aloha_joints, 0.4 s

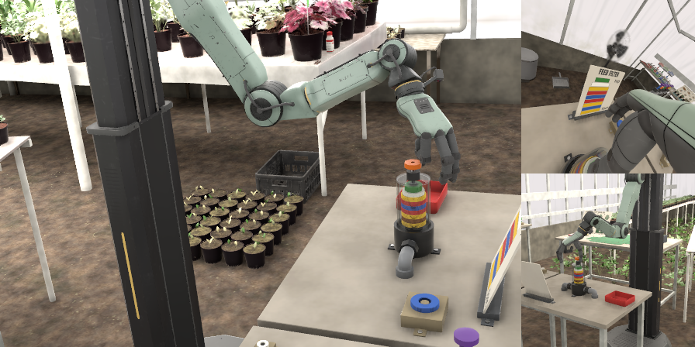R joints -3 25 91 -28 -91 45, 706 -54 222, 0 0 -100, 66 -75 0, 92, tips 20 0 148, 31 111 150, 8 110 150, -13 49 80. Torso joints 812. Base. Camera 973 -1482 815, -41 83 -37, 91 40 -9
[-0.050, 0.440, 1.588, -0.495, -1.584, 0.783, 0.79, 0.020, 0.000, 0.148, 0.031, 0.111, 0.150, 0.008, 0.110, 0.150, -0.013, 0.049, 0.080, 0.812, 0.000, 0.000, 0.000]

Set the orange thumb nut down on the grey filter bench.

[-0.068, 0.398, 1.664, -0.501, -1.623, 0.780, 0.71, 0.020, 0.007, 0.148, 0.031, 0.106, 0.150, 0.008, 0.105, 0.150, -0.013, 0.049, 0.079, 0.812, 0.000, 0.000, 0.000]
